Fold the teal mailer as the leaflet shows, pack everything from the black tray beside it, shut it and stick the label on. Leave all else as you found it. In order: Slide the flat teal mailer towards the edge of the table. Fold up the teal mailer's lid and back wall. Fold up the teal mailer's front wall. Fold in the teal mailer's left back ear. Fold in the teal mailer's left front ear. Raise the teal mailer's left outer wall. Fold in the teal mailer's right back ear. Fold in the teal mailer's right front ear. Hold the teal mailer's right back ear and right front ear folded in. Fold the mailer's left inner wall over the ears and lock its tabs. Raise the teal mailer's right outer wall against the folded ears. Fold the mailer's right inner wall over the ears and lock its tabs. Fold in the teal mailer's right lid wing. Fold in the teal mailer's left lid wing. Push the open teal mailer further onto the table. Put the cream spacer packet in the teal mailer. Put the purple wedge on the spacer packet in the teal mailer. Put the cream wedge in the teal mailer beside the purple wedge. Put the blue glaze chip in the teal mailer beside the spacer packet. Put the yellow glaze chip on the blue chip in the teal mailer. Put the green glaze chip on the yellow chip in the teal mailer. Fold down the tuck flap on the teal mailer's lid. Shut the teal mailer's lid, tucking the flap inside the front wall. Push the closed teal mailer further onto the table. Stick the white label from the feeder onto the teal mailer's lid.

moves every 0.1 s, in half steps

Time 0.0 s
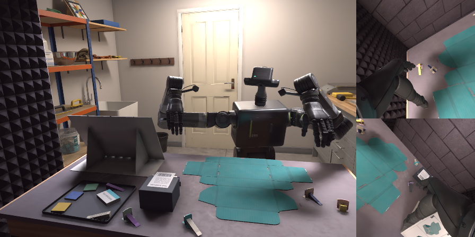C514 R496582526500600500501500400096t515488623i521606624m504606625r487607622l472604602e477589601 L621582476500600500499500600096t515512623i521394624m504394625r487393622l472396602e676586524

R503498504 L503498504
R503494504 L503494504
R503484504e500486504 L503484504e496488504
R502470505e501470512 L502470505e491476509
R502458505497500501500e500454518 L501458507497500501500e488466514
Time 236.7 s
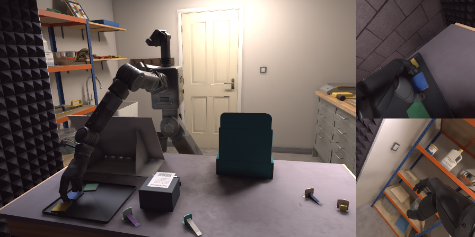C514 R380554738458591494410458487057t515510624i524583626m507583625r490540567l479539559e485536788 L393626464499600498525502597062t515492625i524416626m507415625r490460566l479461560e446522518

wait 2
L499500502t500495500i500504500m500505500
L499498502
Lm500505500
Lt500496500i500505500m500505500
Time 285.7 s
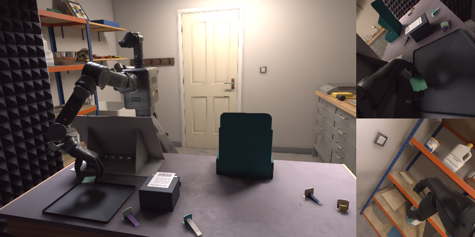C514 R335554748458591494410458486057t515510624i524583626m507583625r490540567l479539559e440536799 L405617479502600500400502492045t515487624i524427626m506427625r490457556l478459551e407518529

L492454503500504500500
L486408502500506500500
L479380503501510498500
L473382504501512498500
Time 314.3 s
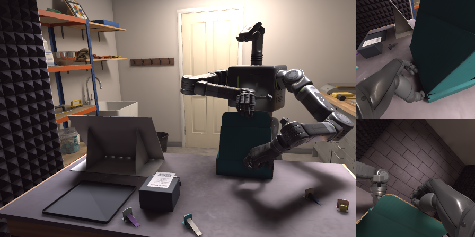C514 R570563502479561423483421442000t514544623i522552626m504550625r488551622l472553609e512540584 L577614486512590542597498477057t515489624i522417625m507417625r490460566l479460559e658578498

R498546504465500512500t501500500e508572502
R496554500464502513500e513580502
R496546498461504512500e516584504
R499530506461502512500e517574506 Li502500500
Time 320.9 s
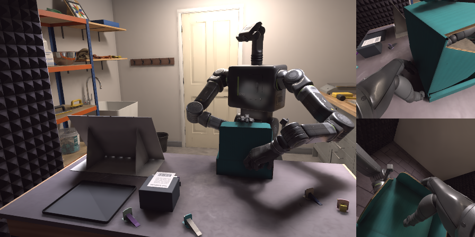C514 R571584506474520406495402481096t515488623i521606624m504606625r487607622l472605602e517579593 L577614486512590542597498476057t515489624i524417625m507417625r490460566l479460559e658578498

R503462517539500488500e475472501
R502468510541500489500e483470494
R499472502541500489500e488468489
R498472495541500489500e493468487
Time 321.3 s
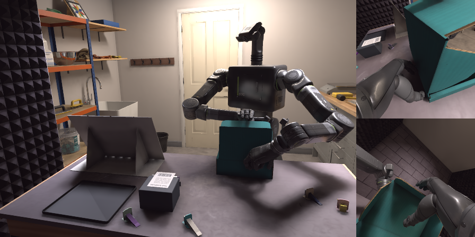C514 R571579508476547415488412455096t515488623i521606624m504606625r487607622l472605602e513573593 L577614486512590542597498476057t515489624i524417625m507417625r490460566l479460559e658578498

R497476492542500488500e496468485
R498480490540500487500e500468482
R497482492540500487500e501468480
R496482489541500489500e505466478
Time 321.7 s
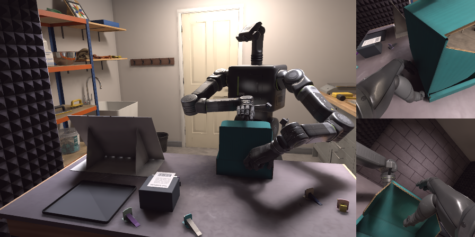C514 R571576506481570431481429432096t515488623i521606624m504606625r487607622l472605602e513567590 L577614486512590542597498476057t515489624i524417625m507417625r490460566l479460559e658578498

R495484488541500489500e507464477
R496484487541500489500
R496484487541500489500
R496486487542500488500e512444472
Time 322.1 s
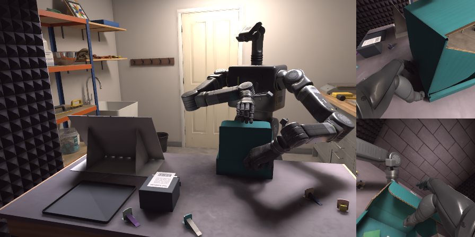C514 R570574504487588454477452415096t515488623i521606624m504606625r487607622l472605602e514560586 L577614486512590542597498476057t515489624i524417625m507417625r490460566l479460559e658578498

R496490487540500487500e504422475
R496498491538500488500e501416480
R499512497534500490500e505438485
R500520509529500492500e505454491
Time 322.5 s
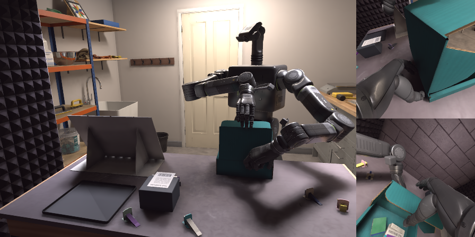C514 R570575502494598479474478406096t515488623i521606624m504606625r487607622l472605602e515546582 L577614486512590542597498476057t515489624i524417625m507417625r490460566l479460559e658578498

R509524531521500493500e499454497
R512520551516500495500e491448504
R515514564513500497500e487458509
R514510565508500497500e492478507
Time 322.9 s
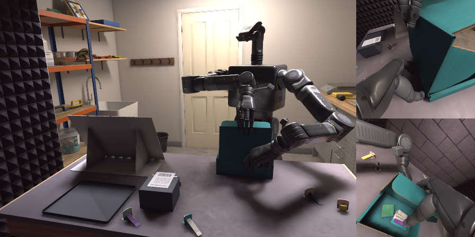C514 R572579510498600491473491404096t515488623i521606624m504606625r487607622l472605602e513537583 L577614486512590542597498476057t515489624i524417625m507417625r490460566l479460559e658578499

R515512559505500498500
R514520552
R513526545
R511524537
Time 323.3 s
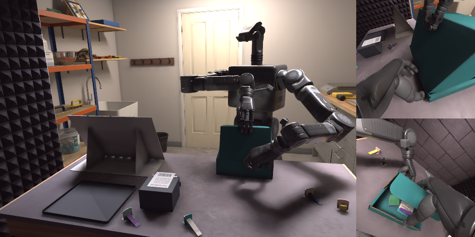C514 R575583520498600493473493404096t515488623i521607624m504607625r487607622l472605602e511538584 L577614486512590542597498476057t515489624i524417625m507417625r490460566l479460559e658578498

R506514523i500498500
Ri500497501
R500500504
hold
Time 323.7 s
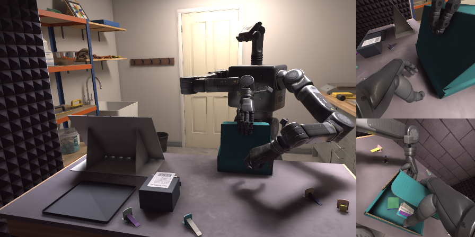C514 R576585523498600494473493404096t515488623i521606624m504606625r487607622l472605602e511539584 L577614486512590542597498476057t515489624i524417625m507417625r490460566l479460559e658578498

Ri500498501
hold
Ri500499500
R500494504
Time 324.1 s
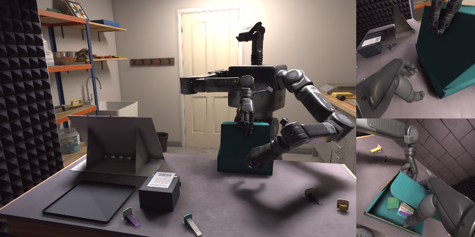C514 R576585523498600494473493404096t515488623i521605624m504606625r487607622l472605602e511539584 L577614486512590542597498476057t515489624i524417625m507417625r490460566l479460559e658578498

R500490504
R500490504i500502499
Ri500504499
Ri500505498
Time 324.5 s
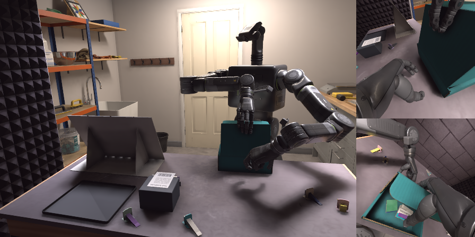C514 R576584523498600494473494404096t515488623i521602626m504606625r487607622l472605602e511539584 L577614486512590542597498476057t515489624i524417625m507417625r490460566l479460559e658578498

Ri500506498
Ri500505498
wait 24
Ri501502499
hold
Ri500501499
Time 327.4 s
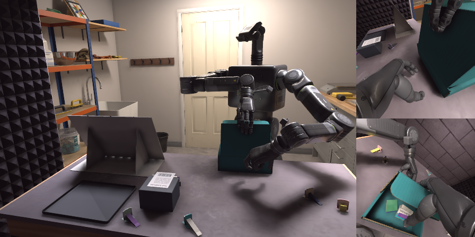C514 R576584523498600494473494404096t515488623i522605624m504606625r487607622l472605602e511539584 L577614486512590542597498476057t515489624i524417625m507417625r490460566l479460559e658578498

Ri500502499
hold
Ri500504498
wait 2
Ri500505498
hold
R499484502497498501500i500505497 L501498507
R497450496489494504500 L505498516500498500500
R496434496485490504500i500504498 L509498527500496500500
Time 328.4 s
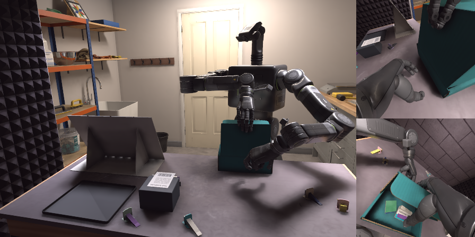C514 R575582523498600493474492404096t515488623i521606624m504606625r487607622l472605602e510537585 L577614487512590542597498476057t515489624i524417625m507417625r490460566l479460559e659578499

R497460501487490503500i500502499 L512498533499494502500
R499500511497494501500i500501500 L512496533499494502500
R505522525505498498500i500501500e495506502 L512498530500494500500
R506524537508500497500i500501500 L509498531
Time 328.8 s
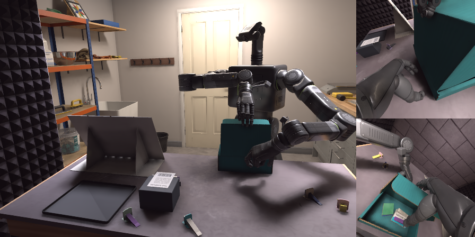C514 R575577523497599487479487403096t515488623i521606624m504606625r487607622l472605602e509536586 L579614492510590542598499480057t515489624i524417625m507417625r490460566l479460559e665579501

R509520545510500498500 L511498532500496500500
R508518547510500498500 L510496530500496500500
R509522545
R508522538
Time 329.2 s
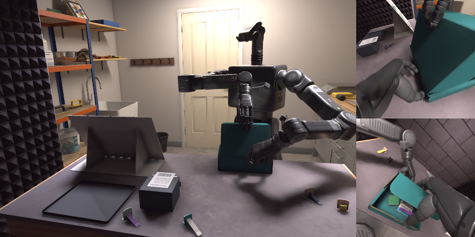C514 R577581531498600493479493402096t515488623i521607624m504607625r487607622l472605602e508537587 L581614498509590543598498482057t515489624i524417625m507417625r490460566l479460559e670578502

R504514524
Ri500497501
hold
hold
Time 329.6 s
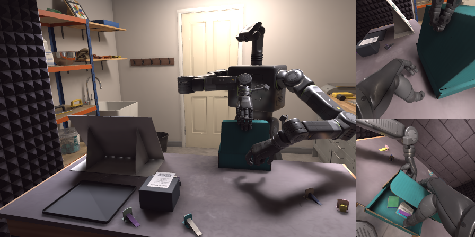C514 R577583534499600493479493402096t515487623i521606624m504606625r487607622l472605602e507539587 L581614498509590543598498482057t515489624i524417625m507417625r490460566l479460559e670578502

hold
R501498503
L502498505
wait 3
Ri501499500
hold
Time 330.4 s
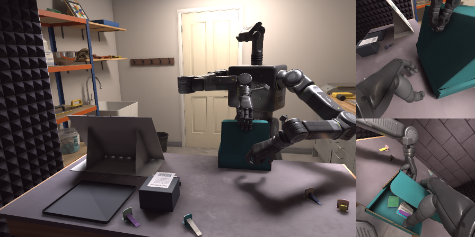C514 R577583534499600493479493402096t515488623i521605624m504606625r487607622l472605602e508539587 L581614498509590543598498482057t515489624i524417625m507417625r490460566l479460559e670578502

Ri501498500
Ri500499500
Ri500498500
Ri500496501
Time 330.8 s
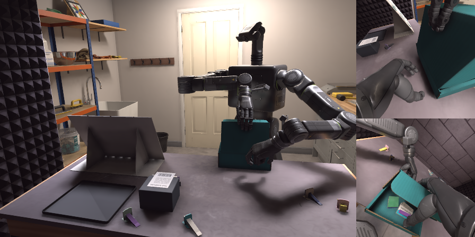C514 R577583534498600493479493402096t515488623i521605624m504606625r487607622l472605602e508539587 L581614498509590543598498482057t515489624i524417625m507417625r490460566l479460559e670578502

Ri500495502
Ri500495502
Ri499492502
Ri499493502
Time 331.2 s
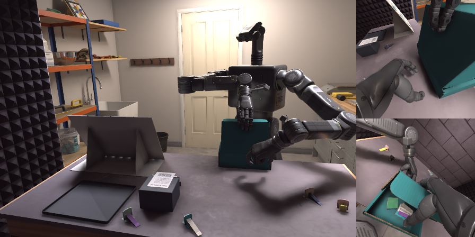C514 R578583534499600493479493402096t515488623i521600625m504606625r487607622l472605602e508539587 L581614498509590543598498482057t515489624i524417625m507417625r490460566l479460559e670578502

Ri499493502
Ri499494501
hold
hold
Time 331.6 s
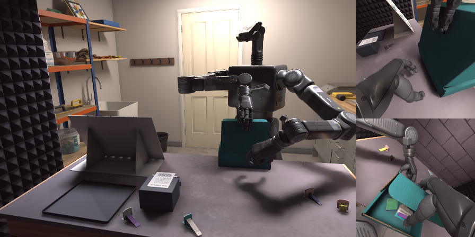C514 R578583534498600493479493402096t515488623i520595626m504606625r487607622l472605602e508539587 L581614498509590543598498482057t515489624i524417625m507417625r490460566l479460559e670578502

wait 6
Ri501499500
Ri501499501
hold
hold
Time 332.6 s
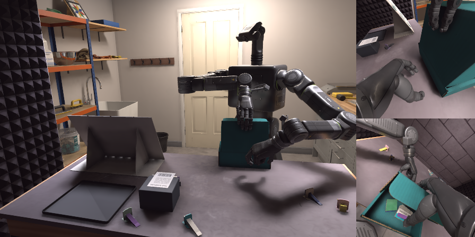C514 R577583534498600493479493402096t515488623i521595627m504606625r487607622l472605602e508539587 L581614498509590543598498482057t515489624i524417625m507417625r490460566l479460559e670578502

hold
Ri500499500
Ri500500499
Ri500501499
Ri500502499
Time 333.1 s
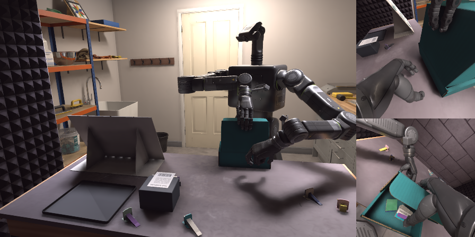C514 R577583534498600493479493402096t515488623i521597626m504606625r487607622l472605602e508539587 L581614498509590543598498482057t515489624i524417625m507417625r490460566l479460559e670578502

hold
Ri499500500
Ri499498501
Ri499497501
hold
Ri500496501
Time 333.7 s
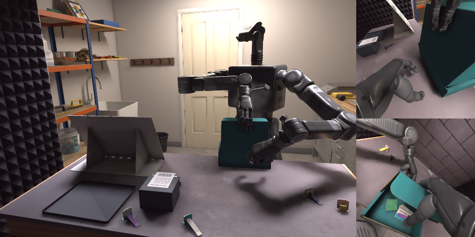C514 R578583534499600493479493402096t515488623i520598626m504606625r487607622l472605602e508539587 L581614498509590543598498482057t515489624i524417625m507417625r490460566l479460559e670578502

hold
hold
Ri500498500
Ri500499500
hold
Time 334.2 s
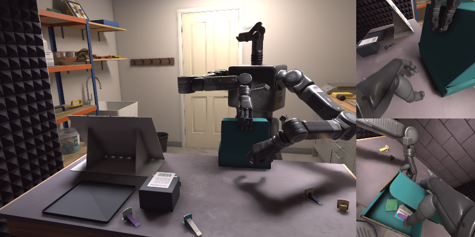C514 R578583534498600493479493402096t515488623i520596626m504606625r487607622l472605602e508539587 L581614498509590543598498482057t515489624i524417625m507417625r490460566l479460559e670578502

hold
Ri500499500
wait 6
Ri500498501
hold
hold
hold
Ri500499500
hold
Ri501500500
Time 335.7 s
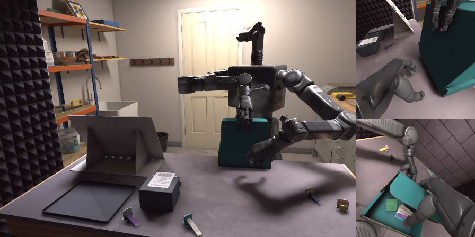C514 R578583534498600493479493402096t515488623i521597627m504606625r487607622l472605602e508539587 L581614498509590543598498482057t515489624i524417625m507417625r490460566l479460559e670578502

hold
Ri500501500
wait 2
Ri500500499
Ri500499500
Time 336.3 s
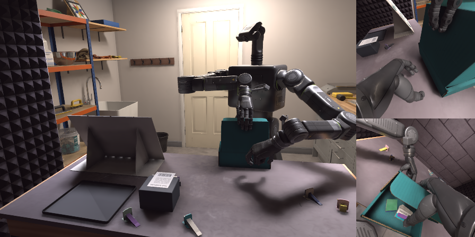C514 R578583534498600493479493402096t515488623i521598626m504606625r487607622l472605602e508539587 L581614498509590543598498482057t515489624i524417625m507417625r490460566l479460559e670578502

Ri500501499
hold
hold
Ri500499500
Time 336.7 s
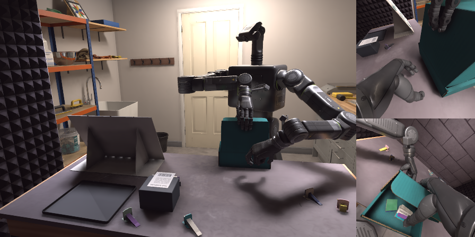C514 R577583534498600494479493402096t515488623i521600625m504606625r487607622l472605602e508539587 L581614498509590543598498482057t515489624i524417625m507417625r490460566l479460559e670578502

R498496499i500497501 L513486496
R496490489i500496501 L538464479
R497480483i499495501 L557448466499498502500
R497468483i499496501 L566448462497498505500
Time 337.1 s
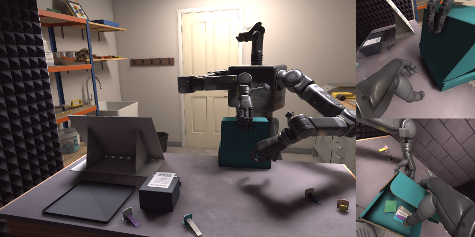C514 R577583533499600494479493402096t515488623i521597626m504606625r487607622l472605602e508538587 L586610495509590543598498483057t515489624i524417625m507417625r490460566l479460559e675574502

R497452487i500506499 L568456463495496513500
R496434494i501510498e503460499 L570464464493492523500
R497420496i501509498e502450501 L572470464492490529500
R500414500 L570476468490490533500
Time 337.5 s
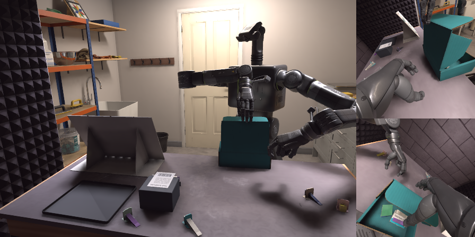C514 R577570530499600493479493402096t515488623i521604625m504606625r487607622l472605602e508531587 L600602486494592539598512487057t515489624i524417625m507417625r490460566l479460559e690565505

R500430500 L564480472489490530500e573426532
R499458502i500501500 L553484475491492527500e554446530
L544486480493494523500e537498534
L545488478493494523500e527548545
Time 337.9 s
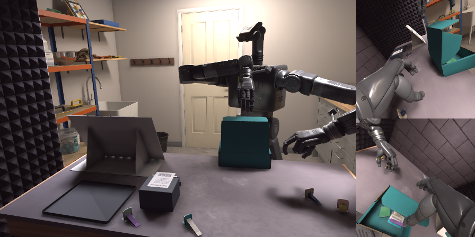C514 R577561530498600493479493402096t515488623i521606624m504606625r487607622l472605602e509526587 L611598480474591532595530491057t515489624i524417625m507417625r490460566l479460559e701556512

L556484474492490525500
L557484475492490525500
L539490486
hold
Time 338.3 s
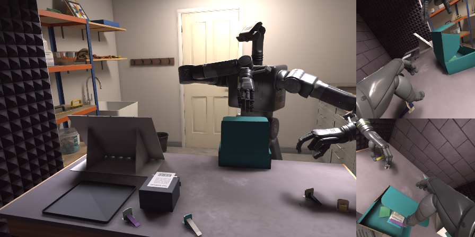C514 R577561529498600493479493402096t515488623i521605624m504606625r487607622l472605602e509526587 L620596475458587525589544495057t515489624i524417625m507417625r490460566l479460559e705567521

L499498502500502500500
hold
L497498501500500500500
hold
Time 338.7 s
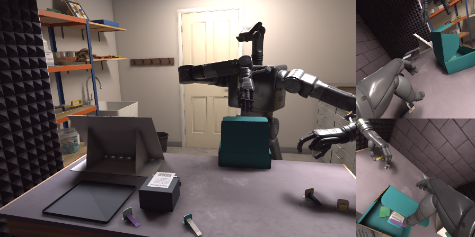C514 R577561529499600493479493402096t515488623i521605624m504606625r487607622l472605602e509526587 L620596475458587526589545495057t515489624i524417625m507417625r490460566l479460559e705567521

L499498502
hold
hold
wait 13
B493499501
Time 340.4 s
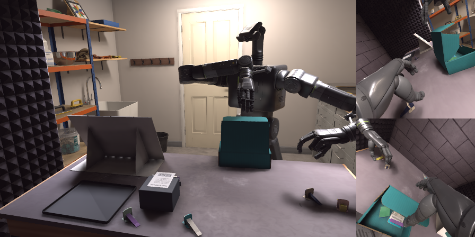C514 R577562529499600494479493402096t515488623i521605624m504606625r487607622l472605602e509526587 L620596475458587526589545495057t515489624i524417625m507417625r490460566l479460559e705567521

B480497503
B466496505
B457495507
L507494513 B455494507
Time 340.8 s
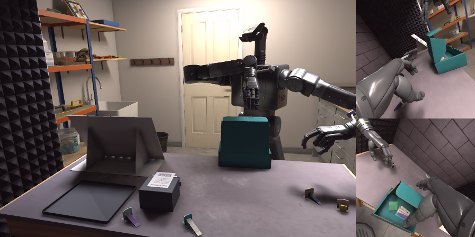C514 R587561541499600493481493402096t515488623i521605624m504606625r487607622l472605602e517526596 L631596487458587525589545496057t515489624i524417625m507417625r490460566l479460559e714567533

B460494506
B473496504
B488498502
hold
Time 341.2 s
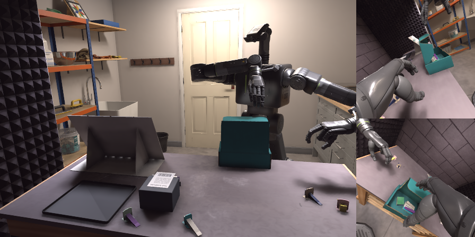C514 R595561551498600493482493402096t515488623i521605624m504606625r487607622l472605602e524526605 L639595497457587524589545497057t515489624i524417625m507417625r490460566l479460559e721567544

hold
hold
hold
hold
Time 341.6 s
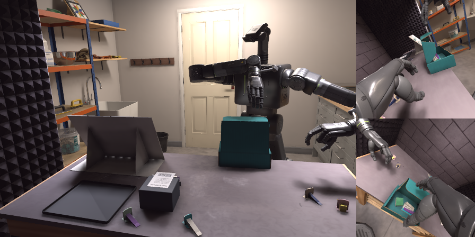C514 R593562548499600494482493402096t515488623i521605624m504606625r487607622l472605602e524526604 L638596495458587525590544497057t515489624i524417625m507417625r490460566l479460559e721567543

hold
hold
hold
hold
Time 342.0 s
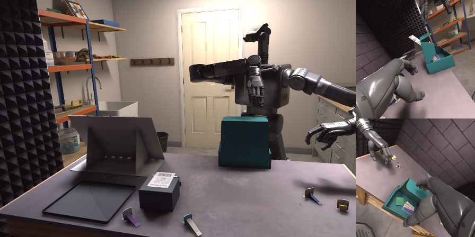C514 R593561549499600493482493402096t515488623i521605624m504606625r487607622l472605602e524526605 L638596495457587524589545497057t515489624i524417625m507417625r490460566l479460559e721567544

hold
hold
hold
hold
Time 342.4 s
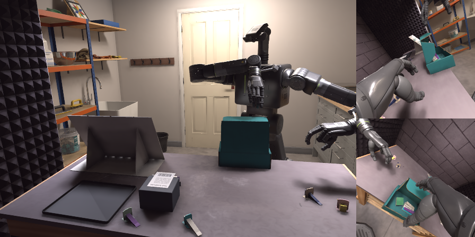C514 R593561549499600493482493402096t515488623i521605624m504606625r487607622l472605602e524526605 L638596495457587524589545497057t515489624i524417625m507417625r490460566l479460559e721567544

hold
hold
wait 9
R464510522490502502500 L472498502
R435526541483502503500 L445498502500502500500
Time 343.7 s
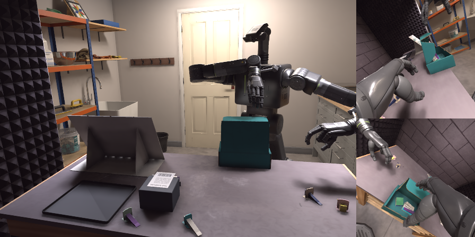C514 R592562549498600492482491402096t515488623i521605624m504606625r487607622l472605602e522526606 L637596495457587525589545497057t515489624i524417625m507417625r490460566l479460559e721567543

R430552545481502502500 L428496502
R452572532486502502500 L426496501500502500500
R479594519492500503500 L427498499500502500500
R496602507495500502500e495560506 L435498496
